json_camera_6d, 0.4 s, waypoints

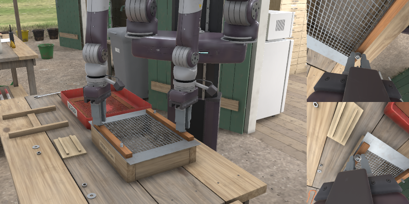R -180 59 1084, 0 94 34, 33 -32 89, 21. L 94 76 1034, -1 94 33, 59 -26 76, 21. Base. Camera 532, 0 -94 -34
{"right": {"position": [-0.180, 0.059, 1.084], "rotation": [-0.944, -0.110, 0.310, 0.329, -0.318, 0.889], "gripper": 0.021}, "left": {"position": [0.094, 0.076, 1.034], "rotation": [-0.805, -0.201, 0.558, 0.593, -0.263, 0.761], "gripper": 0.021}, "base": [0.000, 0.000, 0.000]}

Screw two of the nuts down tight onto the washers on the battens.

{"right": {"position": [-0.180, 0.059, 1.084], "rotation": [-0.811, 0.197, -0.551, -0.586, -0.277, 0.762], "gripper": 0.021}, "left": {"position": [0.094, 0.075, 1.034], "rotation": [-0.946, 0.108, -0.304, -0.323, -0.315, 0.893], "gripper": 0.021}, "base": [0.000, 0.000, 0.000]}
